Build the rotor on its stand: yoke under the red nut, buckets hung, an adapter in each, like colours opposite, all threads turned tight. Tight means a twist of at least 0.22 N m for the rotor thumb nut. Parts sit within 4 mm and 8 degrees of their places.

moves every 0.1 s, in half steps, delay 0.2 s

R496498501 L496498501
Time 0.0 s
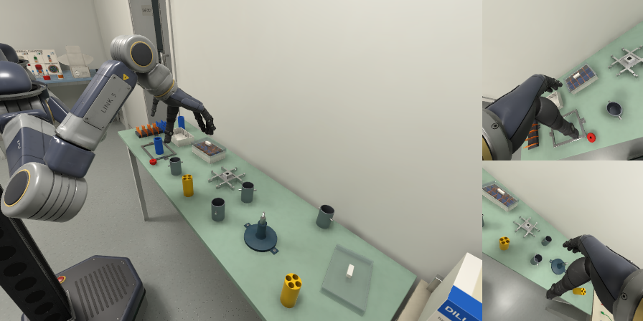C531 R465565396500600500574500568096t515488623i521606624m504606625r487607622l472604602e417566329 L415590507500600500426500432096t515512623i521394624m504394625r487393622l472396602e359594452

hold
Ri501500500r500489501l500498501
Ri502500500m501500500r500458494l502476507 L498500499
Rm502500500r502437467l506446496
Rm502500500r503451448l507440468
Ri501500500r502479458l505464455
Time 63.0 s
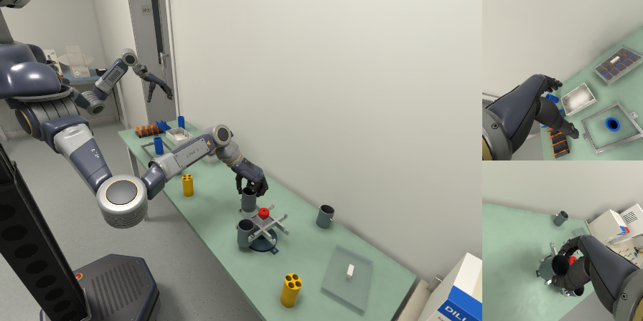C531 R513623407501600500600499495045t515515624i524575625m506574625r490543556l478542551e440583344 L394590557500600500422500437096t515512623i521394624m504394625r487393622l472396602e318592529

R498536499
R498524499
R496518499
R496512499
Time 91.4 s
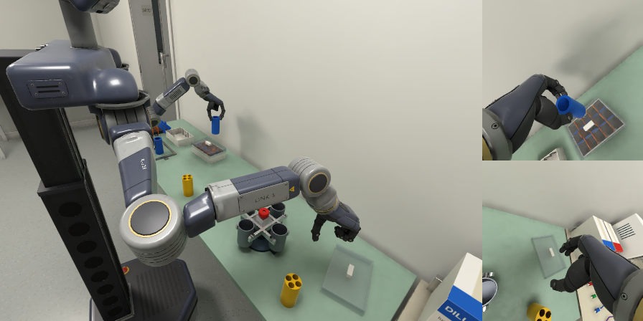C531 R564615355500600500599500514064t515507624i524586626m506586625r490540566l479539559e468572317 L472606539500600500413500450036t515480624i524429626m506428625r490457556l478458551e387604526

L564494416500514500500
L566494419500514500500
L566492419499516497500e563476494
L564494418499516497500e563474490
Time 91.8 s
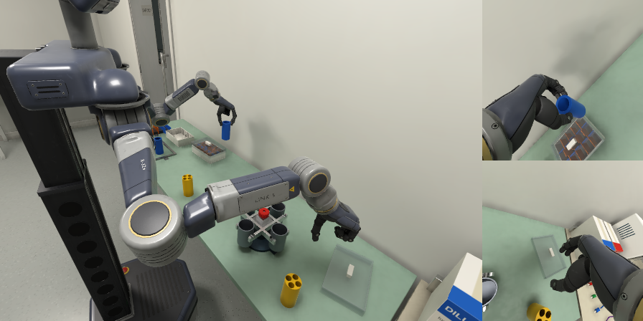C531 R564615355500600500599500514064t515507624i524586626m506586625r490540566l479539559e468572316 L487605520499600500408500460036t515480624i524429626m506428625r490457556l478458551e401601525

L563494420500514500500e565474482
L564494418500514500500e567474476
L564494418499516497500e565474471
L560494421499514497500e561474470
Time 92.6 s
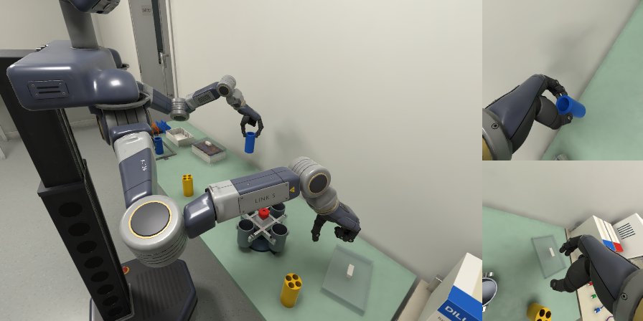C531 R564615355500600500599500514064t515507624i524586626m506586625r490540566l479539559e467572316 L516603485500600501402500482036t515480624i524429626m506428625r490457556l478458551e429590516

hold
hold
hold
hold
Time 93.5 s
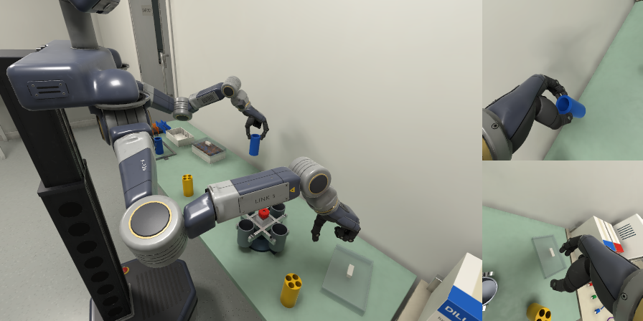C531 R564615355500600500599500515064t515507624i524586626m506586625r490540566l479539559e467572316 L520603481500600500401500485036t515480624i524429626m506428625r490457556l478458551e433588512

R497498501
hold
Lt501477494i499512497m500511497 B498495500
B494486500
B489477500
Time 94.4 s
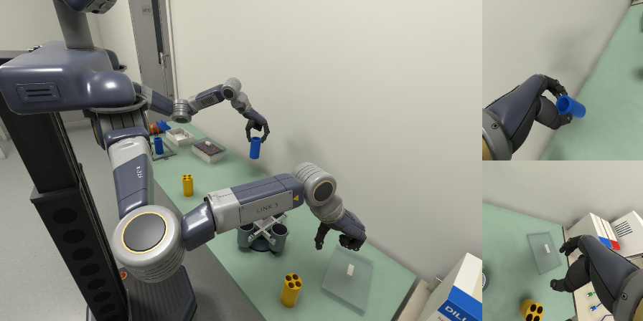C531 R564614346500600500599500515064t515507624i524586626m506586625r490540566l479539559e468572306 L521603472500600499401500485036t514479624i524429625m506428625r490457556l478458551e434588502

B475445500
B474443500
B473442500
B473444500
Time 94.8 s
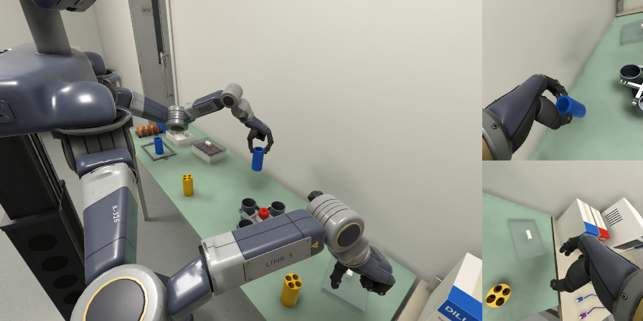C531 R566615321500600500599500515064t515507624i524586626m506586625r490540566l479539559e470572282 L522603446500600500401500484036t514480624i524429625m506428625r490457556l478458551e436588478

B475446500
Lt502479495i498510497m500510497 B477450501
B480456501
B483463500
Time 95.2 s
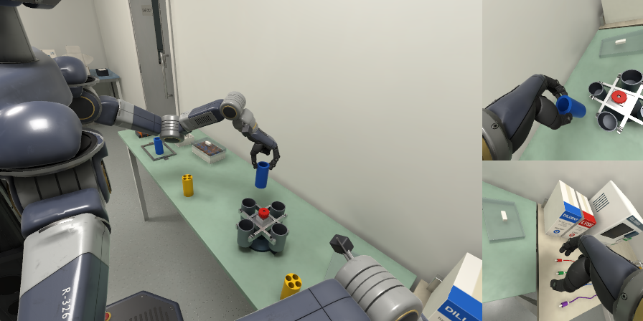C531 R568615292500600500599500515064t515507624i524586626m506586625r490540566l479539559e472572254 L524603418500600500401500484036t514480624i524429625m506428625r490457556l478458551e437588450

Lt503477494i499512497 B486471500
Lt503475494m500511497 B490480500
Lm500511496 B495489500
hold
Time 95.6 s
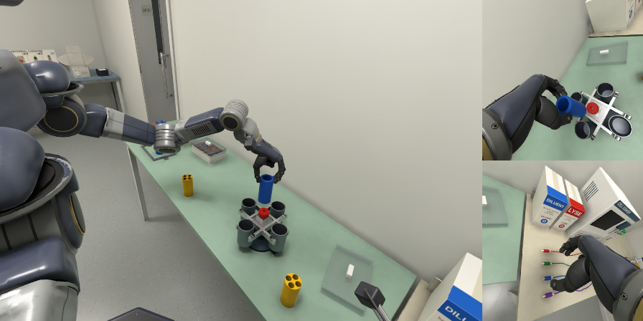C531 R569615274500600500599500515064t515507624i524586626m506586625r490540566l479539559e473572235 L525603399500600500401500484036t515480624i524429625m506428625r490457556l478458551e438588431

hold
hold
hold
hold
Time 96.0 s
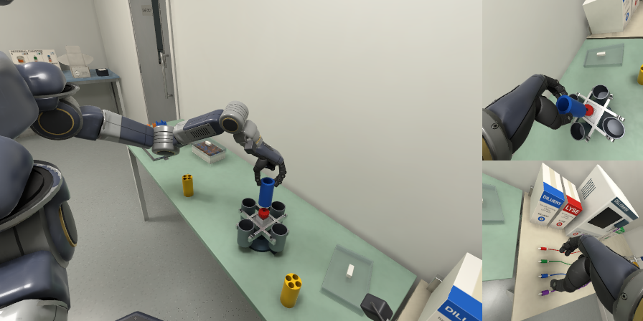C531 R569615272500600500599500516064t515507624i524586626m506586625r490540566l479539559e474572232 L525603397500600500401500484036t515480624i524429625m506429625r490457556l478458551e438588428

hold
hold
hold
hold
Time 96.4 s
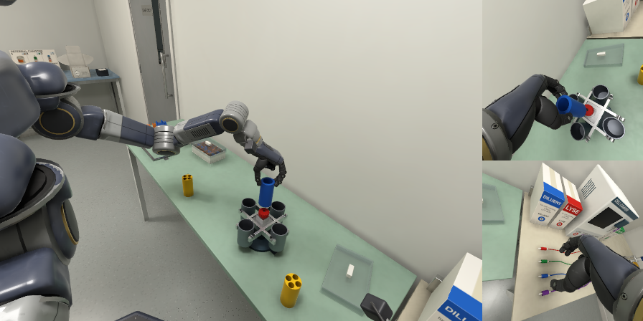C531 R569615271500600500599500515064t515507624i524586626m506586625r490540566l479539559e473572232 L525603397500600500401500484036t515480624i524429625m506429625r490457556l478458551e439588428

L497478501
R496498499 L501462503
L526476515
L551502530
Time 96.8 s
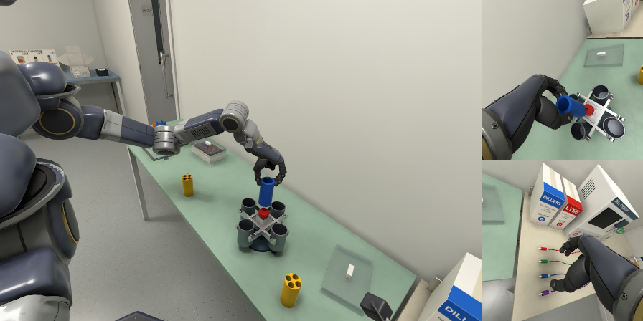C531 R570615272500600500599500516064t515507624i524586626m506586625r490540566l479539559e473572232 L525601397500600500401500484036t515480624i524429625m506429625r490457556l478458551e439587428

L555530536
L548546533
L526546522
L506536506
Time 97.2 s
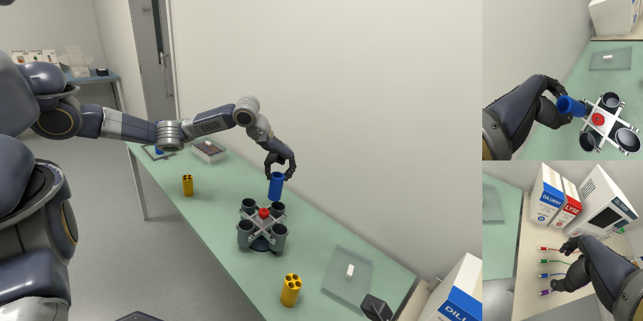C531 R569615271500600500599500515064t515507624i524586626m506586625r490540566l479539559e473572232 L535601402499600500401499484036t515480624i524429625m506429625r490457556l478458551e443583426

L497520501
L496506501
hold
hold
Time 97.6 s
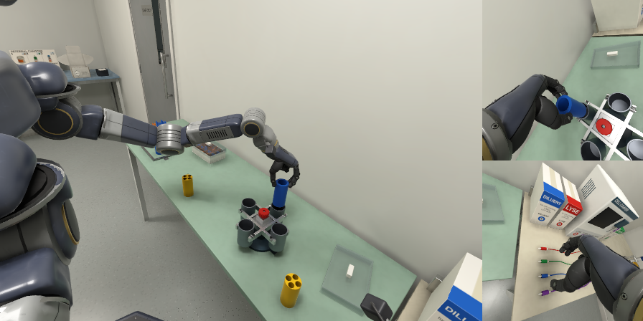C531 R569615271500600500599500515064t515507624i524586626m506586625r490540566l479539559e473572232 L539609405500600500401500484036t515480624i524429625m506429625r490457556l478458551e443585425

L498504499
L498512499
L496516499
L496516501
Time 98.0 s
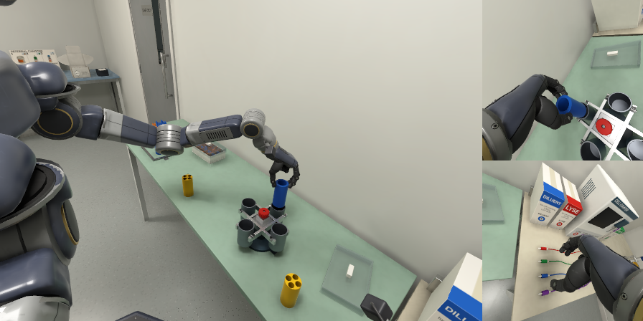C531 R569615271500600500599500516064t515507624i524586626m506586625r490540566l479539559e473572232 L539610405500600500401500484036t515480624i524429625m506429625r490457556l478458551e443585425

L497524501500500500500e497504501
L497538501
L497548501
L496554501
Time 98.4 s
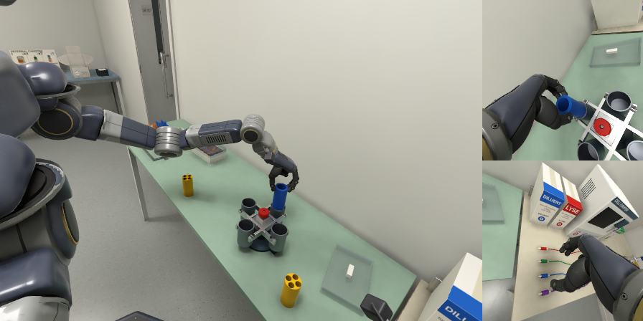C531 R569615271500600500599500515064t515507624i524586626m506586625r490540566l479539559e473573232 L539615404500600500401500484036t515480624i524429625m506429625r490457556l478458551e442587425

L496548499
L497536501
L497524501
L496516501
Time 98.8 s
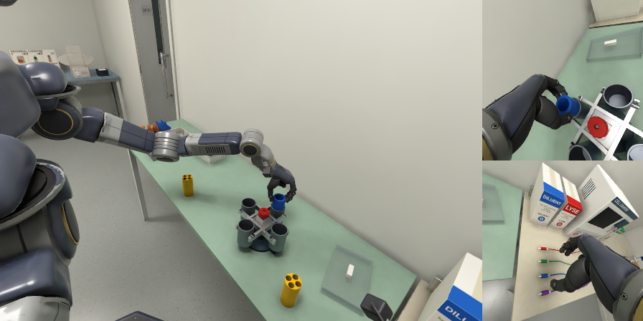C531 R569615271500600500599500516064t515507624i524586626m506586625r490540566l479539559e473573232 L539626404499600500401499484036t515480624i524429625m506429625r490457556l478458551e439592423

L496508499
hold
L497498501
hold
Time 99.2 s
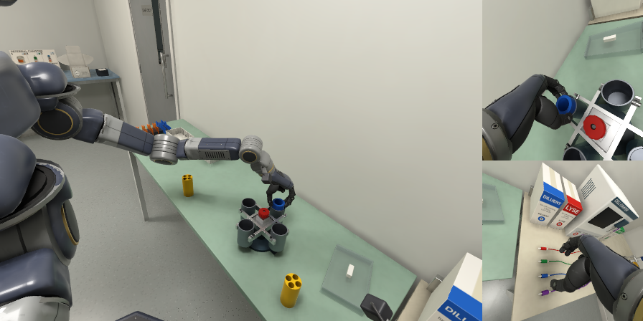C531 R569615271500600500599500515064t515507624i524586626m506586625r490540566l479539559e473573232 L539631404500600500401500484036t515480624i524429625m506429625r490457556l478458551e438594423

R496498505t500501500 Lt502482496i498509498m500508498
R489502520500498500500t501505500i499498500m500497500r500500499 Lt501494499i499503499m500503499
R481508538500494500500t501500500i500501500m501500500r499500500 Lt500501500i500499500m500499500
R472514558500492500500t501500500i500500499m500499500 Lt500502500i501498500m500498500
R464516576500490500500t500499500i500501500r500500501e508512509 Lt500503500i500497500m500497500
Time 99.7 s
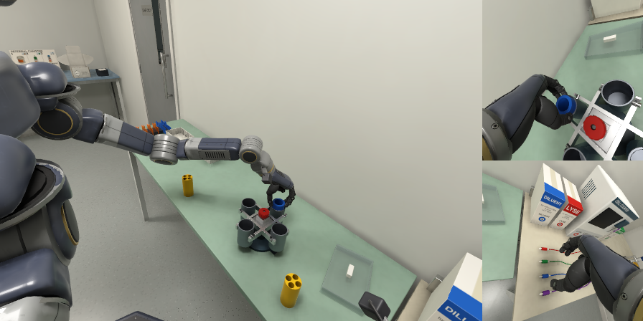C531 R569615273500600500599500516062t515508624i524585626m506586625r490540566l479539559e473573232 L539631404500600500401500484037t515480624i524428625m505428625r490457556l478458551e438594423

R459520590500486500500e514510513 Lt500503500i500496500m500496500
R458522593500486500500e516514516 L497496501t500510500i500489500m500489500r500500503l501502502
R457522595500486500500i500499500e519518519 L496478501r500501504l501502505
R457522595500486500500e523522525 L490460503500502500500t500506500m501493500r500502507l500501504
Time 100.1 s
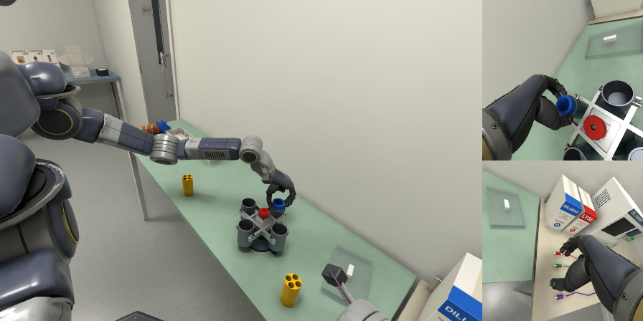C531 R562619289500600500597500524062t515509624i524586625m506585625r490540566l478539559e474576234 L539631405500600500401500484044t515484624i524425625m506425625r490457556l478458551e438593423

R456522593500488500500e526520528 L465458516500504500500i499498500r500501504l500501503
R456522593500488500500e530518531 L435464531500504500500r500499503l500500502
R455520595500486500500e532518536 L411480544500504500500r500500502
R455522595500486500500e533518539 L401492549500506500500r500500502l501500502
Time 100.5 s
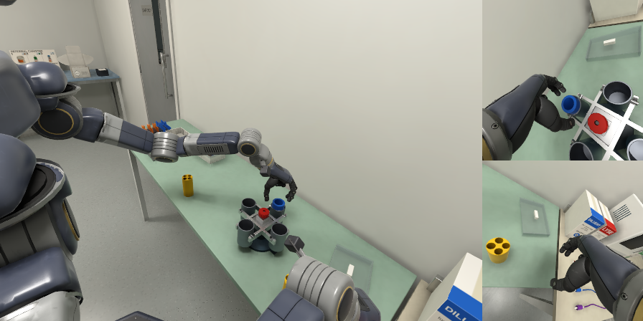C531 R553625310500600500594500534062t515509624i524585625m506585625r490540566l478539559e479580239 L536624406500600500401500486062t515492624i524415625m506415625r490459562l478460556e437593425

R460520588500488500500e534518543 L399498550
R466518575500488500500e528516541 L399500548499504502500r500500501l500500502e416534524
R475516555502490501500e519514532 L399500548499506502500r500501501e416532518
R482516534502494501500e512510521 L399500548499506502500l500500501e415532507
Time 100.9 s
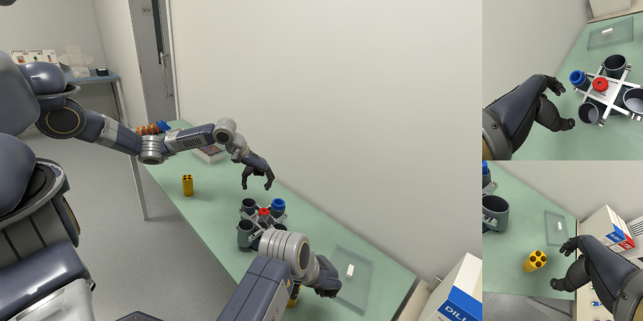C531 R544630330500600500590500543062t515509624i524585625m506585625r490540566l478539559e486584247 L516621416500600500401500489062t515492624i523415625m506415625r490459565l479461558e420601433

R491510514 L397500548499506502500e417532497
R497502503 L399498548499506502500e419528489
L399500548500506500500e421526484
L399500548
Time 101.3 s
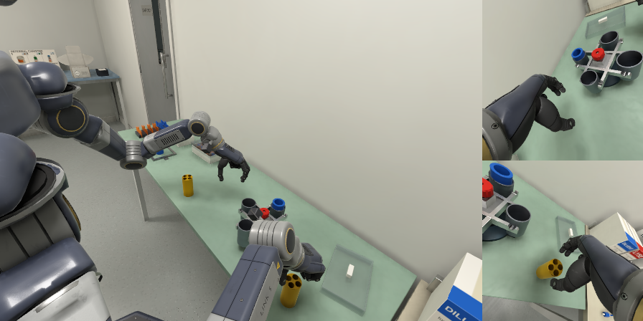C531 R540633339500600500588500548062t515509624i524585625m506585625r490540566l478539559e489586252 L494621427500600500400500493062t515492624i523415625m506415625r490460566l478461559e401609435

L399500548499504502500
L399500548499506502500
L399502548499506502500
L404508548499506502500
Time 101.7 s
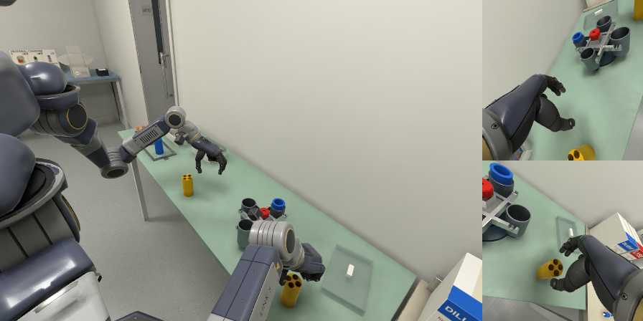C531 R540633339499600500588500548062t515509624i524585625m506585625r490540566l478539559e489586252 L472621438501600500400501496062t515492624i523415625m506415625r490460566l478461559e384615429

L421532539500506500500
L445554526500506500500e473520449
L471554511e486514459
L490540503501502503500e499510472
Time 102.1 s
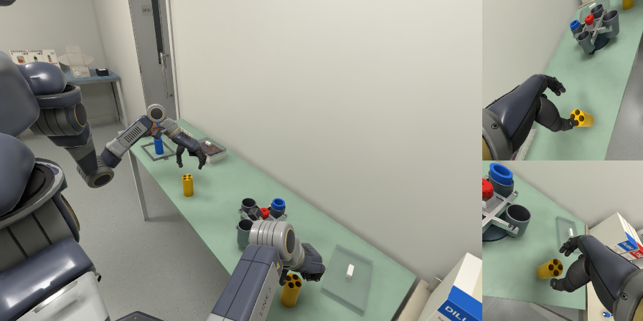C531 R540633339500600500588500548062t515509624i524585625m506585625r490540566l478539559e489586252 L452624448501600500400501500062t515492624i523415625m506415625r490460566l478461559e374619419

L498522499
hold
hold
hold
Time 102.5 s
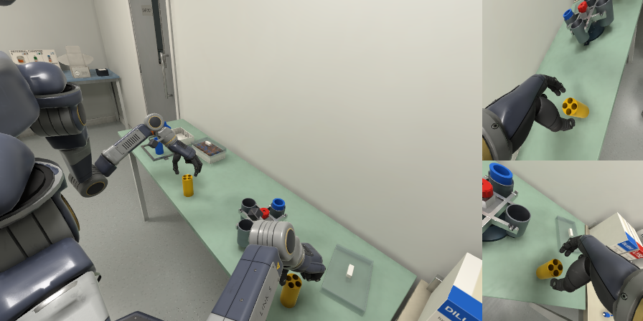C531 R540633339499600500588500548062t515509624i524585625m506585625r490540566l478539559e489586252 L449634449500600500400500503062t515492624i523415625m506415625r490460566l478461559e372622412

hold
hold
hold
L501500498
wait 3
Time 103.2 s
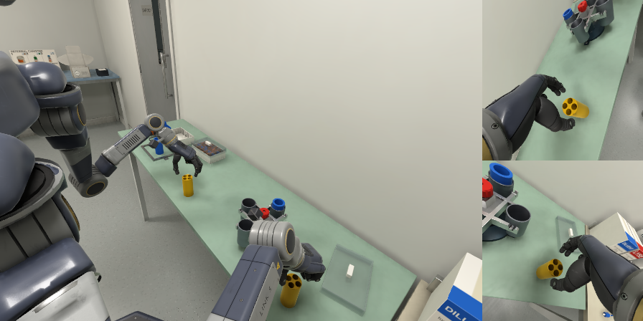C531 R540633339499600500588500548062t515509624i524585625m506585625r490540566l478539559e489586252 L449634449500600500400500502062t515492624i523415625m506415625r490460566l478461559e372622412

L496514501
L496528501
L496530499
L499524497
L498512499501500498500
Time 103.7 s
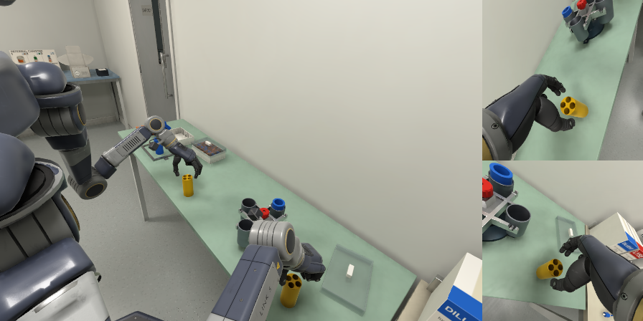C531 R540633339499600500588500548062t515509624i524585625m506585625r490540566l478539559e489586252 L449637449500600500400500502062t515492624i523415625m506415625r490460566l478461559e372623409

hold
hold
hold
Lt500492500i500509500m500509500
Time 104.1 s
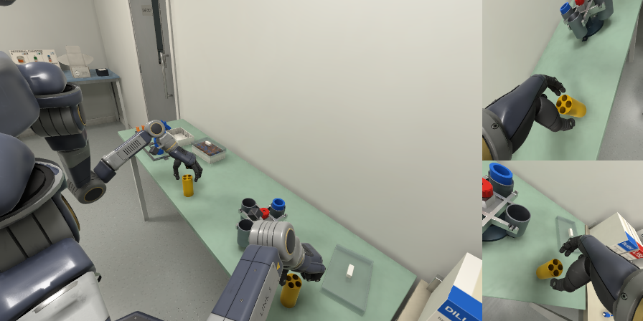C531 R540633339500600500588500548062t515509624i524585625m506585625r490540566l478539559e489586252 L449640449500600500400500502062t515492624i523415625m506415625r490460566l478461559e373624406

Lt500488500i500513500m500512500
Lt500489500i500512500m500512500
Lt500490500i500505500m500506500
L498500499t500501500i500499500m500505500
Lt501491498i500505499m500505498r500500499l501500499
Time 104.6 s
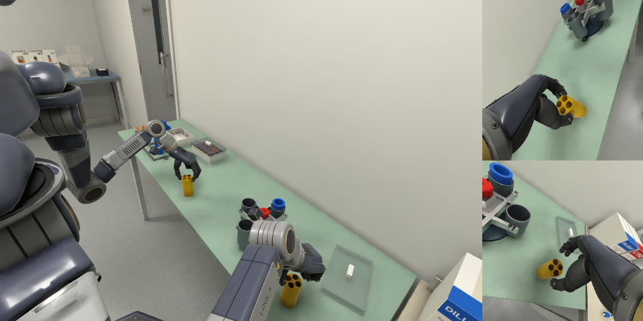C531 R540633339499600500588500548062t515509624i524585625m506585625r490540566l478539559e489586252 L449640449500600500400500502040t515482625i524427625m506427626r490460566l478461559e373624406

Lt502479495i499512498m499510496r500500497l501500497
Lt502477494i499511498m499510496
L498488499t501480495i499509498m500509497r500500497l501500497
L498468499t501477495i499512498m500512497r500500497
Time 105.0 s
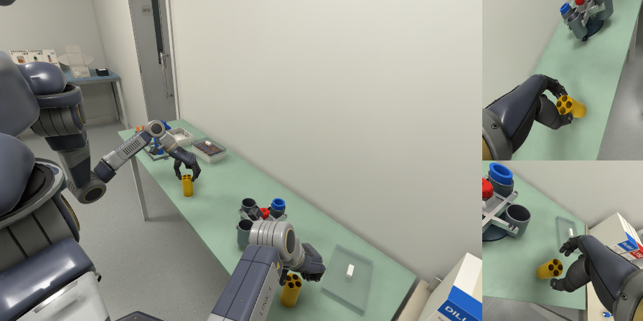C531 R540633339499600500588500548062t515509624i524585625m506585625r490540566l478539559e489586252 L449640449500600500400500502037t516480624i524428625m506429625r490460564l479461558e373624406

L498440499t501477494i499513497l501499498
L498416499r500500497l500500498
L503402497t502476494m500512496l500500498e494460587
L512396489t502475494i498513497m500513496r500499497l500500498
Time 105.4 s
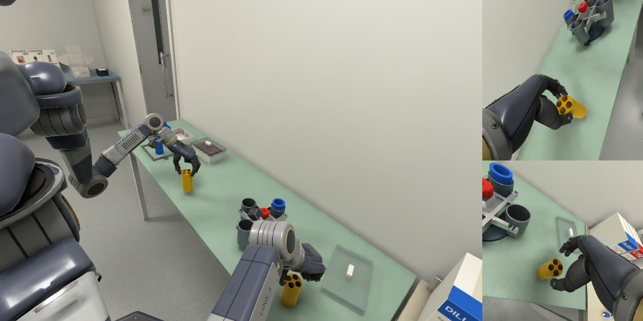C531 R540633339499600500588500548062t515509624i524585625m506585625r490540566l478539559e489586252 L449631449500600500400500502036t515480624i524429625m506429625r490460561l479460555e372622411

L531406477t502474493l500499498
L558430460t502476494i498512497m500512496
L577458448
L588482441t502478494i498511497m499511496r500499499l500499499
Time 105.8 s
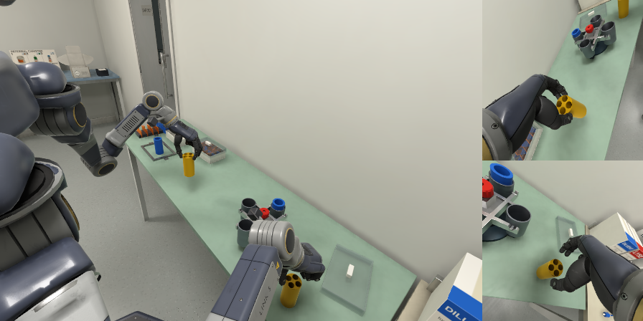C531 R540633339500600500588500548062t515509624i524585625m506585625r490540566l478539559e489586252 L454610446500600500400500502036t515480624i524429625m506429626r490459557l479460552e374613430

L591496438t502478495e568478525
L589502437t502479495r500499499l500499499e569478519
L588502439t502478495r499499499e574478512
L588502441t502477495e578478505
